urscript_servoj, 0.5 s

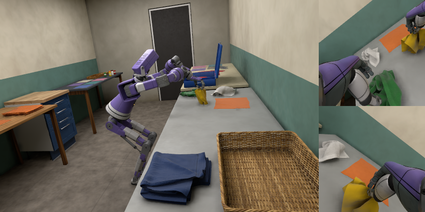R joints 140 15 -92 82 -124 75 -107, 678 29 139, 22 1 -98, 98 1 22, 0, tips 17 44 122, 21 58 125, 4 58 124, -13 55 121. L joints 121 65 -49 111 74 -97 39, 533 297 193, 0 0 -100, -100 -1 0, 59, tips 15 -10 125, 21 -84 125, 4 -84 125, -13 -85 122. Torso joints 250. Base. Camera 798 -1996 608, -24 93 -28, 97 21 -12
servoj([2.4404, 0.2540, -1.6019, 1.4336, -2.1723, 1.3063, -1.8736]) # right
rq_move(255) # right
set_thumb([0.017, 0.044, 0.122]) # right
set_index([0.021, 0.058, 0.125]) # right
set_middle([0.004, 0.058, 0.124]) # right
set_ring([-0.013, 0.055, 0.121]) # right
servoj([2.1198, 1.1393, -0.8595, 1.9317, 1.2998, -1.6860, 0.6773]) # left
rq_move(98) # left
set_thumb([0.015, -0.010, 0.125]) # left
set_index([0.021, -0.084, 0.125]) # left
set_middle([0.004, -0.084, 0.125]) # left
set_ring([-0.013, -0.085, 0.122]) # left
set_torso([0.250])
set_base([0.000, 0.000, 0.0000])

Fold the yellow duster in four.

servoj([2.4206, 0.3767, -1.6591, 1.6953, -2.2903, 1.3315, -1.7084]) # right
set_thumb([0.017, 0.054, 0.118]) # right
set_index([0.021, 0.051, 0.123]) # right
set_middle([0.005, 0.056, 0.123]) # right
servoj([2.1162, 1.1406, -0.8610, 1.9334, 1.2983, -1.6828, 0.6780]) # left
rq_move(97) # left
set_thumb([0.015, -0.009, 0.125]) # left
set_middle([0.004, -0.083, 0.125]) # left
set_torso([0.251])
